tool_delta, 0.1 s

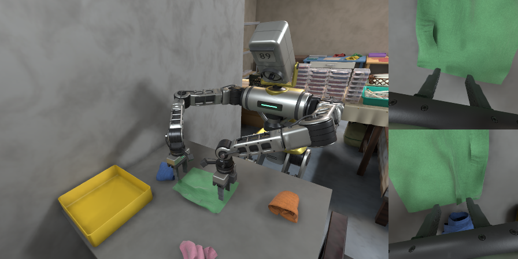R -112 589 701, 0 100 -1, -57 -1 -82, 50. L 75 592 572, -2 100 0, 57 1 82, 50. Base. Camera 637, -4 45 89, 100 8 0

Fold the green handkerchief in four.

R500500518501499499500 L500500516499499499500 B500500500
